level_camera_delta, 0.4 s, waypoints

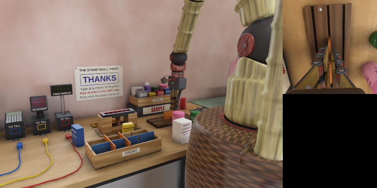R 181 322 1028, -1 100 0, 48 1 -88, 3. Camera 1179, 0 22 98, 100 -1 0

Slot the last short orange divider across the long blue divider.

R501490500500500500497
